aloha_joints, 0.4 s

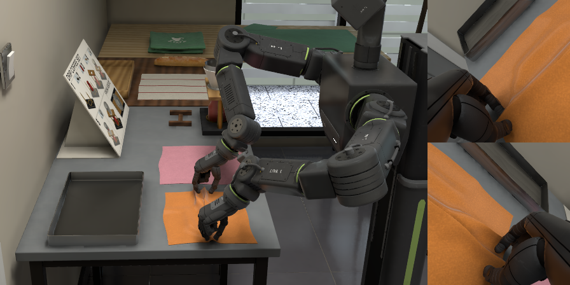R joints 105 11 -123 116 -128 71 -59, 453 8 12, 0 0 -100, 100 -5 0, 9, tips 13 27 104, 12 61 105, 5 37 57, -8 34 51, -18 33 46. L joints 103 67 -125 130 39 -55 79, 454 240 12, 0 0 -100, -100 5 0, 0, tips 13 -31 103, 14 -50 104, 6 -38 52, -8 -36 47, -18 -35 43. Torso joints 625. Base. Camera 561 1443 795, -8 -91 -41, -100 8 2
[1.791, 1.178, -2.184, 2.263, 0.685, -0.966, 1.378, 0.00, 0.013, -0.031, 0.103, 0.014, -0.050, 0.104, 0.006, -0.038, 0.052, -0.008, -0.036, 0.047, -0.018, -0.035, 0.043, 1.834, 0.194, -2.152, 2.027, -2.229, 1.240, -1.034, 0.12, 0.013, 0.027, 0.104, 0.012, 0.061, 0.105, 0.005, 0.037, 0.057, -0.008, 0.034, 0.051, -0.018, 0.033, 0.046, 0.625, 0.000, 0.000, 0.000]

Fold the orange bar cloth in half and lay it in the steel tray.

[1.790, 1.177, -2.182, 2.264, 0.686, -0.967, 1.379, 0.01, 0.014, -0.040, 0.100, 0.014, -0.045, 0.102, 0.006, -0.037, 0.053, -0.008, -0.036, 0.047, -0.018, -0.034, 0.043, 1.835, 0.195, -2.153, 2.025, -2.228, 1.239, -1.036, 0.07, 0.013, 0.031, 0.104, 0.013, 0.063, 0.106, 0.005, 0.036, 0.062, -0.008, 0.034, 0.056, -0.018, 0.033, 0.049, 0.624, 0.000, 0.000, 0.000]
